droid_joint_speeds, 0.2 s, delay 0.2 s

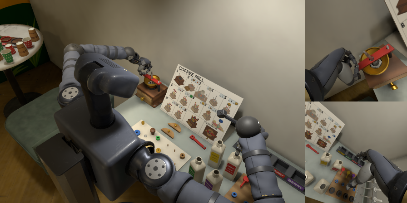R joints 105 85 -87 131 -104 77 -133, 440 -329 1140, 0 0 -100, 100 0 0, 96, tips 15 -12 123, 21 106 124, 4 106 125, -13 107 122, -28 104 102. L joints 96 60 -118 77 82 -33 25, 642 431 953, 2 0 -100, -100 1 -2, 5, tips 17 -32 107, 19 -60 108, 6 -44 67, -10 -41 60, -22 -40 54. Torso joints 748. Base. Camera -221 -497 1939, 51 51 -70, 70 -71 -1

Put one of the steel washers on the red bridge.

[0.00, 0.00, 0.00, 0.00, 0.00, 0.00, 0.00, 0.00, 0.000, 0.000, 0.000, 0.000, 0.000, 0.000, 0.000, 0.000, 0.000, 0.000, 0.000, 0.000, 0.000, 0.000, 0.000, -0.02, -0.01, 0.00, -0.01, 0.00, 0.01, 0.00, 1.00, 0.006, 0.001, 0.002, 0.000, 0.000, 0.000, 0.000, 0.000, 0.000, 0.000, 0.000, 0.000, 0.000, 0.000, 0.000, 0.000, 0.000, 0.000, 0.00]
